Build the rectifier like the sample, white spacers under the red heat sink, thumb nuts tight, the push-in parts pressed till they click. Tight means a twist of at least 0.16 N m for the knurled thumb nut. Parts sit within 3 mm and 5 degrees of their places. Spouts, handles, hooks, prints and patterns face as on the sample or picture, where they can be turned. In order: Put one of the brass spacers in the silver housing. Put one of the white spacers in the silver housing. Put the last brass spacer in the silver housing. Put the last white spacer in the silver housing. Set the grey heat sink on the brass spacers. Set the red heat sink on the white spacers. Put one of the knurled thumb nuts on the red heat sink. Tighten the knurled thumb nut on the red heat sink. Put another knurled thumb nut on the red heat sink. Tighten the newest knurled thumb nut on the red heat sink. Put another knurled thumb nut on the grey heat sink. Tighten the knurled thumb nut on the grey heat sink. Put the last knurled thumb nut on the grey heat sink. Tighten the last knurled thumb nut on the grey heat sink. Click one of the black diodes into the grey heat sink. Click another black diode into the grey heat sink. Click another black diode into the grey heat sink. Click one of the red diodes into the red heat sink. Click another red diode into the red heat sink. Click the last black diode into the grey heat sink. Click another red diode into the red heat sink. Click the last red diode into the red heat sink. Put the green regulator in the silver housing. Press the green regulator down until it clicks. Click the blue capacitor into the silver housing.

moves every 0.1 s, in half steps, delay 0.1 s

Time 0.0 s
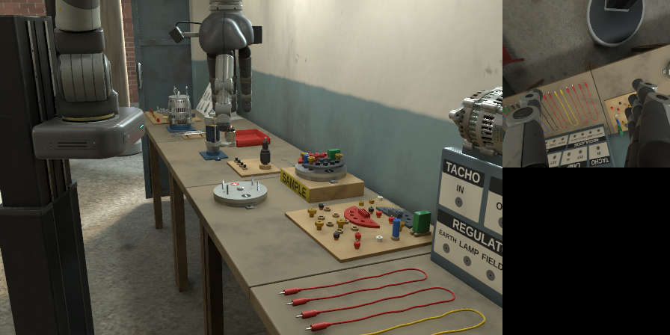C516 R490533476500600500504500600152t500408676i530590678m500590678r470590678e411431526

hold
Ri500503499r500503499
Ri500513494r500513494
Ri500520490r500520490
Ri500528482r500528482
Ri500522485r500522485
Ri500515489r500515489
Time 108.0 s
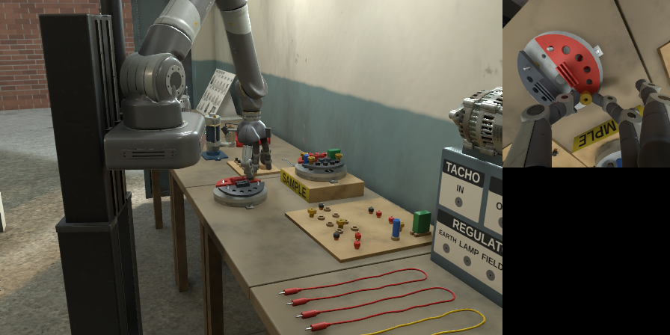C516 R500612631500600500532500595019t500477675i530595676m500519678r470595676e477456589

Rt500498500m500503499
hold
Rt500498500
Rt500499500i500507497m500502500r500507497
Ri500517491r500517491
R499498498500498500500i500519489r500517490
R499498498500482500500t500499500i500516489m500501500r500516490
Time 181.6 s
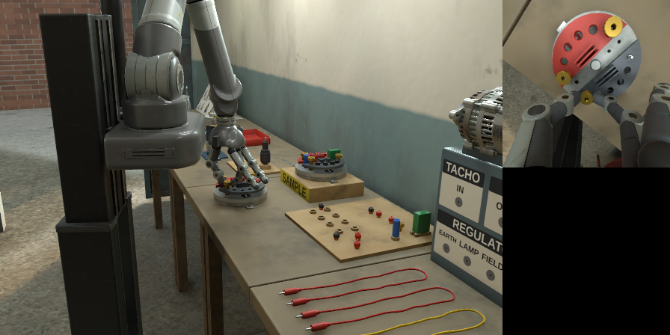C516 R481612610500600500588500453017t500479675i530616665m500520677r470617664e453450589

Rt500527487i500496503m500457477r500493505
Rt500528486i500499501m500456475r500494504
Ri500501499m500457476r500496503
R499498498500510500500t500527487r500495503
R499498498500528500500
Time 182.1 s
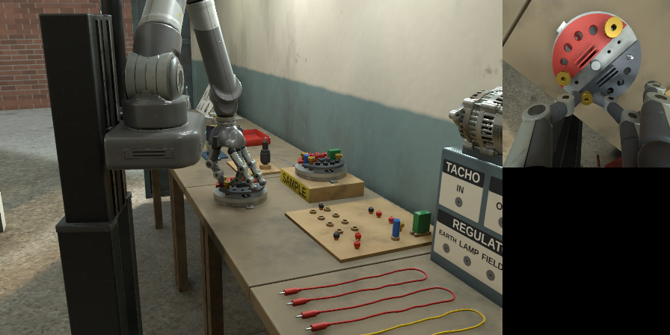C516 R481612610500600500588500453017t500480675i530608670m500520677r470609669e453450589

R499498498500542500500i500497502m500458477r500498501
R498498499500544500500i500495503r500497501
R497498497500544500500
R498498499500544500500t500525488m500460478r500496502
R498498501500544500500i500498501m500461479r500494503
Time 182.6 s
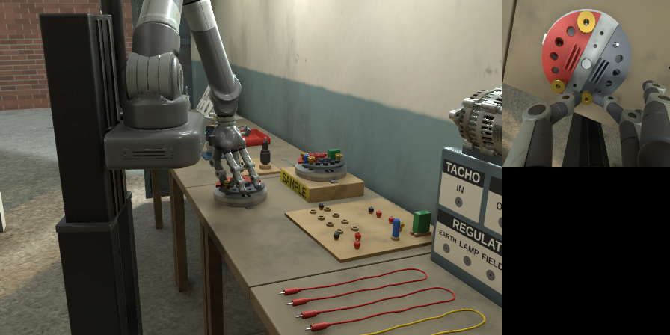C516 R481612610500600500566500425015t500480675i530604672m500519677r470603672e449451591

R500498500500546500500t500524489i500498501m500462480r500494503
R500498500501546502500i500498501m500462480
R500498500500546500500t500524489i500498501r500497501
R500500500500538500500i500498501m500462480r500497501
R500500500500496500500t500523489i500498501m500463481
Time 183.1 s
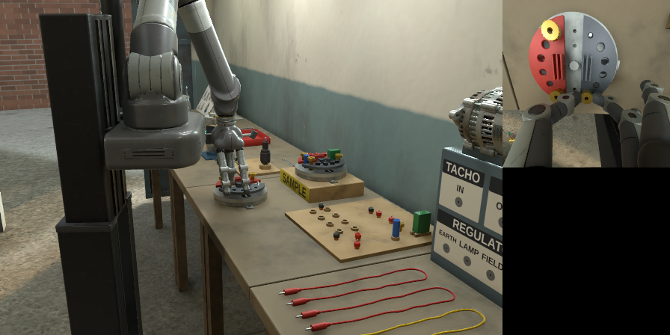C516 R480612610500600499529500404016t500480675i530602674m500519677r470597676e443452593

hold
hold
Ri500498501
hold
hold
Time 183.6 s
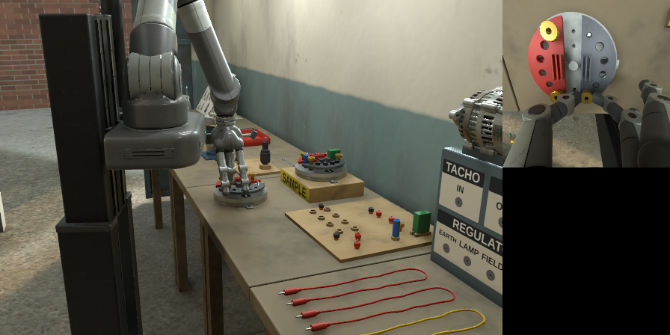C516 R480612610500600499531499405016t500480675i530599675m500519677r470595676e444452593

R500500500500518500500
R500500500500536500500t500523490i500499500m500464482
R500498500502544499500
R502500499502546499500
R506500500500532500500t500522490i500498501m500465482
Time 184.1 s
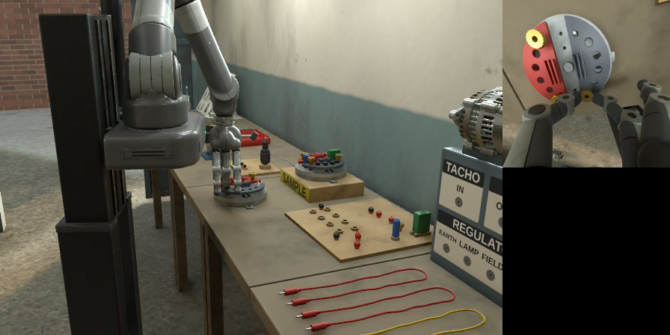C516 R479612610500600500506500400015t500480675i530597675m500519677r470595676e441453594

Rt500518492m500471486
Rt500508497i500499500m500487495
Rt500499500i500501499m500500501
Rt500498500m500502500
Rt500497500m500502500
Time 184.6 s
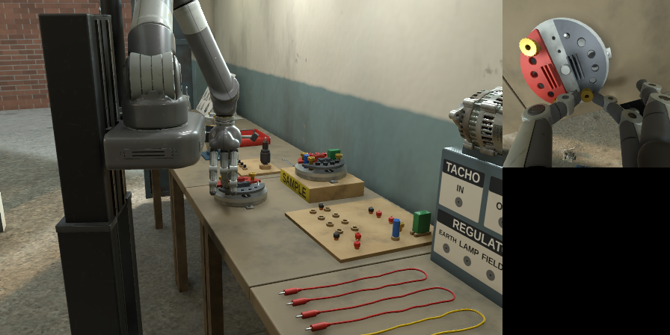C516 R480612610499600499497499400018t500478675i530596675m500520678r470595676e439454594

Rt500497500i500501500m500503499
Rt500495500i500511494m500504499r500512494
Ri500519489m500504500r500517491
Ri500519488r500517490
Ri500515489r500516489
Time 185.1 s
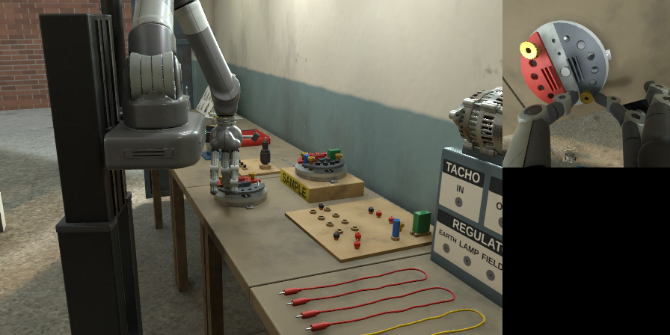C516 R480612610500600500496500400029t500473675i530613666m500526678r470609669e439454594

Ri500510492r500514489
Ri500507494r500511492
hold
Ri500502498r500503498
R500498500r500501499
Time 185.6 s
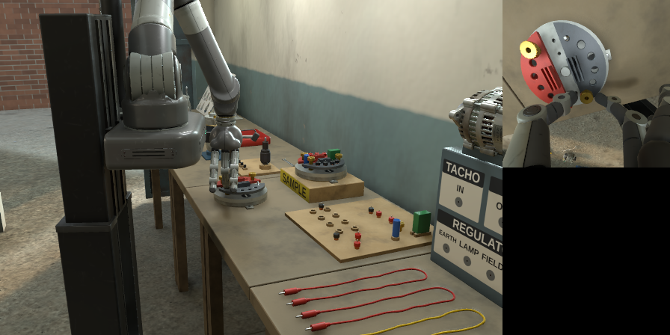C516 R480612610500600499497499400030t500472675i530624658m500526678r470624658e439454594

R503482497500502500500
R510464493500504500500e503472468
R538466480500508500500i500501500r500503497e527474471
R573480464500516500500e545488491
R591494456500520500500
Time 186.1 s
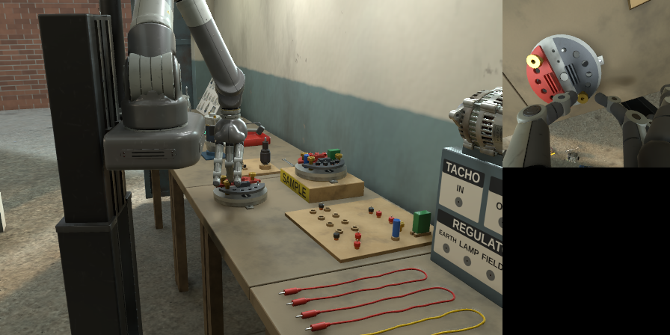C516 R489605605500600500489500401030t500472675i530625656m500526678r470622659e444449589

R594500453500522500500
R592500452500522500500
R594498453500522500500
R594500453499522498500
R594500451499522498500
